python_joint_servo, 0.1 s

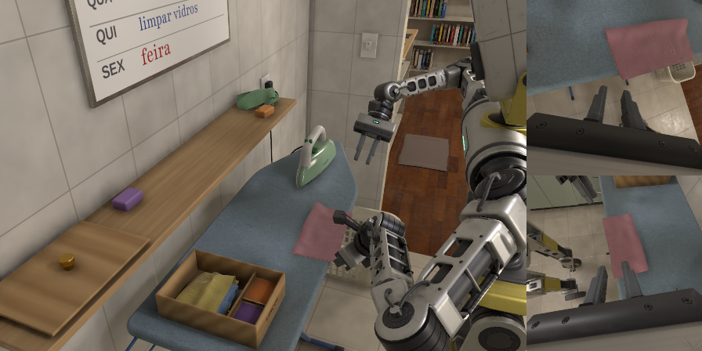R joints 106 87 -111 131 -67 51 -57, 342 -199 1065, 18 65 -74, 98 -5 20, 24. L joints 52 60 -86 140 30 -59 61, 334 103 940, 44 -41 -80, -51 -85 15, 24. Torso joints 485. Base. Camera 236 941 1653, 30 -81 -50, -94 -33 -2
right.servo_j([1.858, 1.526, -1.940, 2.295, -1.165, 0.886, -0.998])
right.gripper.move(0.024)
left.servo_j([0.914, 1.039, -1.505, 2.450, 0.526, -1.027, 1.066])
left.gripper.move(0.024)
torso.move(0.485)
base.move(0.000, 0.000, 0.000)

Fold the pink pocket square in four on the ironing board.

right.servo_j([1.864, 1.530, -1.924, 2.283, -1.109, 0.905, -1.013])
left.servo_j([0.850, 1.054, -1.474, 2.452, 0.465, -0.994, 1.195])
